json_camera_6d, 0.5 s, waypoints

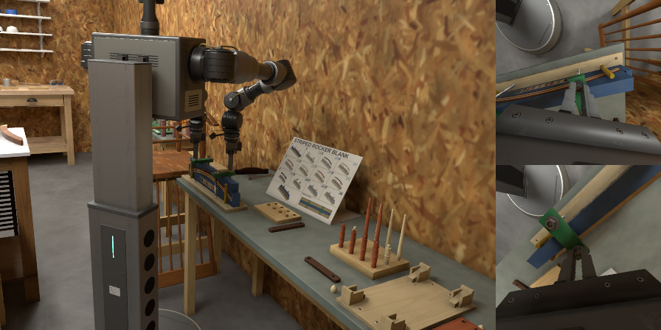R -77 8 1860, -5 96 27, -5 -27 96, 12. L -249 -45 2019, -6 96 27, -4 -27 96, 12. Base. Camera 667, 5 -96 -27
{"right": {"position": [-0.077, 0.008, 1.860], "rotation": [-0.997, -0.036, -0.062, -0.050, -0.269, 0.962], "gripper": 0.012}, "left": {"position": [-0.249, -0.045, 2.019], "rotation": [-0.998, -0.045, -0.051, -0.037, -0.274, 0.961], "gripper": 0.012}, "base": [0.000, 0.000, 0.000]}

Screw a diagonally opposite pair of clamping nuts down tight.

{"right": {"position": [-0.077, 0.008, 1.861], "rotation": [-0.428, -0.265, 0.864, 0.902, -0.068, 0.426], "gripper": 0.000}, "left": {"position": [-0.248, -0.044, 2.018], "rotation": [-0.452, -0.259, 0.853, 0.890, -0.074, 0.449], "gripper": 0.000}, "base": [0.000, 0.000, 0.000]}
